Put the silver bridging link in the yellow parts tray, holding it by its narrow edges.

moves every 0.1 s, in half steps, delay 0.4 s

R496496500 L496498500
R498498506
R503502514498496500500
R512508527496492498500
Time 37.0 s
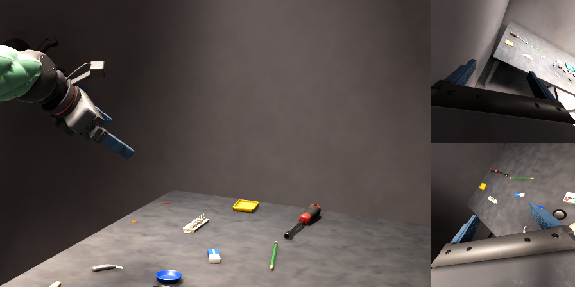C511 R455563581561555557546534418110e355516443 L402563759587542474479483404110e280640768

R518514543492490498491
R526524563490486499500
R534532576488482499489
R539538586486478499500
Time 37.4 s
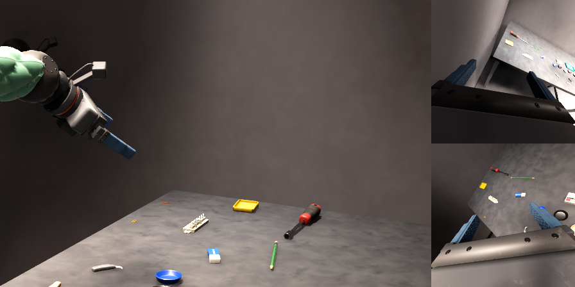C511 R455563583560556557547533418110e357517444 L402563759587542474479483404110e280640768

R539540590486478499487
R537544590486478499500
R537546588486478499486
R537548588486478497500 L496496500
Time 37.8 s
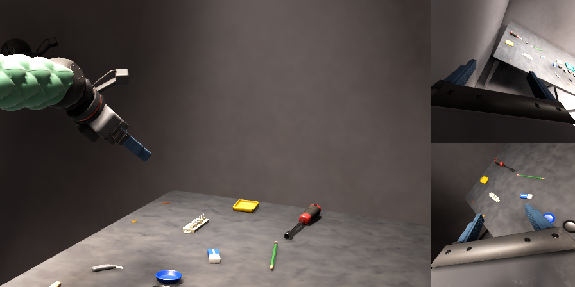C511 R462569596554560559556526422090e376525448 L402563759587542474479483404110e280640768

R537548584486480497486
R537550584488480499500
R537552582488480499488
R537558582486478497500e574582594
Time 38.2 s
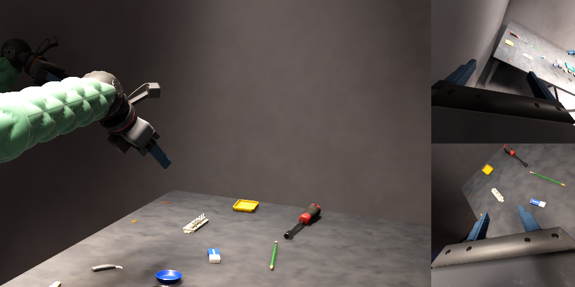C511 R471580615544566561569518430063e402545461 L402563759587542474479483404110e280640768

R535560578484478497493
R530558570486480499500
R526558565488480499500
R523552555488480499500
